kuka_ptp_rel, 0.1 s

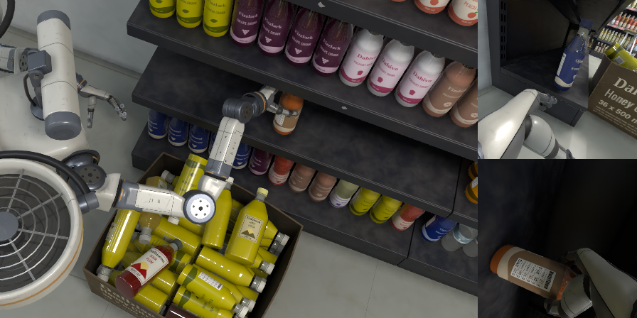R joints 73 32 -53 88 36 -58 -41, 659 -131 555, 81 -39 -43, 41 91 -5, 60, tips 14 15 124, 22 91 125, 4 89 126, -12 87 122, -28 83 110. L joints -30 46 -9 70 -35 55 112, 224 252 136, -8 -81 -58, -99 12 -4, 96, tips 15 12 123, 21 -106 124, 4 -106 125, -13 -107 122, -28 -104 102. Torso joints 10. Camera -1 -782 1838, 30 38 -88, 89 -43 13

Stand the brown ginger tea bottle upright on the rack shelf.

R: GRIP(75.9)
R: SET_thumb({thumb_x 0.4, thumb_y -10.9, thumb_z -0.5})
R: SET_index({index_x 0.0, index_y 6.3, index_z -0.5})
R: SET_middle({middle_x -0.1, middle_y 7.2, middle_z 0.0})
R: SET_ring({ring_x 0.0, ring_y 5.6, ring_z 0.0})
R: SET_little({little_x 0.0, little_y 6.0, little_z -2.0})
